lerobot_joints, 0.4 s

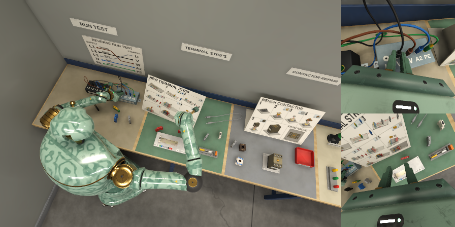R joints 109 65 -92 112 -119 94 -160, 489 -293 314, 36 13 -93, 3 -99 -13, 34. L joints 12 40 -28 118 30 -73 61, 496 256 75, 75 -4 -66, -6 -100 0, 12. Torso joints 393. Base. Camera 44 -457 1415, 36 21 -91, 58 -82 4
{"right_j1.pos": 108.8, "right_j2.pos": 64.9, "right_j3.pos": -91.7, "right_j4.pos": 112.2, "right_j5.pos": -118.6, "right_j6.pos": 93.5, "right_j7.pos": -160.2, "right_grip.pos": 31, "left_j1.pos": 12.0, "left_j2.pos": 40.0, "left_j3.pos": -28.3, "left_j4.pos": 117.8, "left_j5.pos": 29.7, "left_j6.pos": -72.8, "left_j7.pos": 60.7, "left_grip.pos": 11, "t1.pos": 393.3, "forward.pos": 0.0, "left.pos": 0.0, "turn_left.pos": 0.0}

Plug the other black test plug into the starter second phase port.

{"right_j1.pos": 108.7, "right_j2.pos": 64.9, "right_j3.pos": -91.7, "right_j4.pos": 112.2, "right_j5.pos": -118.6, "right_j6.pos": 93.5, "right_j7.pos": -160.2, "right_grip.pos": 31, "left_j1.pos": 12.3, "left_j2.pos": 40.0, "left_j3.pos": -28.3, "left_j4.pos": 117.7, "left_j5.pos": 30.2, "left_j6.pos": -73.3, "left_j7.pos": 60.7, "left_grip.pos": 25, "t1.pos": 393.4, "forward.pos": 0.0, "left.pos": 0.0, "turn_left.pos": 0.0}
